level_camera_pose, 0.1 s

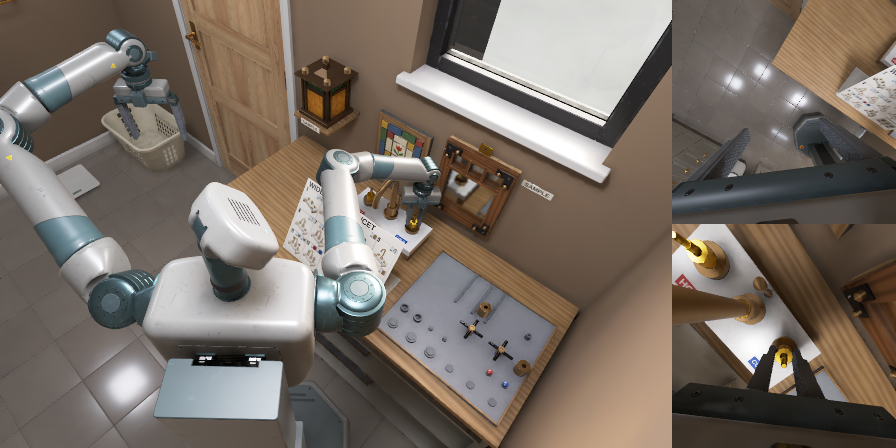R 312 1166 960, 0 100 1, 100 0 3, 31. L -492 766 942, 0 100 0, 100 0 -2, 128. Base. Camera 1279, 2 78 63, 100 -2 0
R578792490500600501600500503031 L377691486500600500600500498128 B500500500

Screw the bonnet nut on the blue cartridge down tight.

R578791489500600500581500441000 L377691485500600500600500498128
